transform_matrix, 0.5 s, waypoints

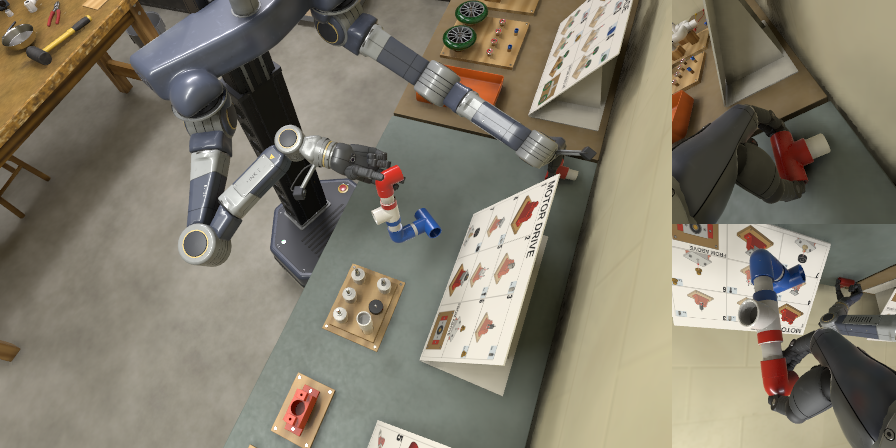R 510 -60 340, 89 4 45, 33 60 -73, 33, tips 14 23 124, 24 67 125, 7 74 125, -10 43 56, -22 42 51. L 669 402 23, 24 9 -97, 39 -92 1, 59, tips 15 -8 124, 23 -83 125, 7 -81 126, -10 -40 66, -21 -40 59. Base. Camera 886 -389 1072, -45 22 -87, 68 72 -16
right matrix: 0.300 0.335 0.893 0.510 -0.800 0.598 0.045 -0.060 -0.519 -0.728 0.447 0.340; gripper: 0.033; thumb: 0.014 0.023 0.124; index: 0.024 0.067 0.125; middle: 0.007 0.074 0.125; ring: -0.010 0.043 0.056; little: -0.022 0.042 0.051
left matrix: 0.889 0.388 0.245 0.669 0.377 -0.922 0.093 0.402 0.262 0.010 -0.965 0.023; gripper: 0.059; thumb: 0.015 -0.008 0.124; index: 0.023 -0.083 0.125; middle: 0.007 -0.081 0.126; ring: -0.010 -0.040 0.066; little: -0.021 -0.040 0.059
base: 0.000 0.000 0.000

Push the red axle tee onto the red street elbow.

right matrix: 0.297 0.330 0.896 0.510 -0.799 0.600 0.044 -0.060 -0.523 -0.729 0.441 0.341; gripper: 0.018; thumb: 0.016 0.053 0.114; index: 0.023 0.054 0.122; middle: 0.005 0.058 0.120; ring: -0.011 0.042 0.056; little: -0.021 0.041 0.051
left matrix: 0.895 0.374 0.242 0.669 0.363 -0.927 0.091 0.402 0.259 0.007 -0.966 0.023; gripper: 0.036; thumb: 0.018 -0.044 0.118; index: 0.022 -0.063 0.123; middle: 0.006 -0.058 0.120; ring: -0.010 -0.040 0.061; little: -0.020 -0.040 0.055
